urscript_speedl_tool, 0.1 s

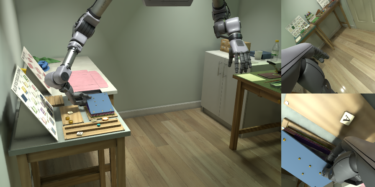R -286 529 1403, 91 17 38, -25 95 18, 1, tips 15 39 124, 21 55 126, 5 55 126, -12 42 56, -28 40 51. L 466 329 1312, 0 100 0, -8 0 100, 96, tips 15 12 123, 26 -105 124, 5 -106 125, -16 -106 122, -40 -102 103. Base. Camera 595, 0 33 94, 100 0 0

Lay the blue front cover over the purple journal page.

speedl(in_tool([0.000, 0.023, -0.002, -0.60, 0.08, -0.22]), a=5) # right
rq_move(248) # right
set_thumb([-0.004, -0.022, -0.006]) # right
set_index([0.001, 0.015, -0.005]) # right
set_middle([0.000, 0.027, -0.001]) # right
set_ring([0.000, 0.000, 0.000]) # right
set_little([0.000, 0.000, 0.000]) # right
speedl(in_tool([0.000, 0.000, 0.000, 0.00, 0.00, 0.00]), a=5) # left
rq_move(0) # left
set_thumb([0.000, 0.000, 0.000]) # left
set_index([0.000, 0.000, 0.000]) # left
set_middle([0.000, 0.000, 0.000]) # left
set_ring([0.000, 0.000, 0.000]) # left
set_little([0.000, 0.000, 0.000]) # left
set_base([0.000, 0.000, 0.00])
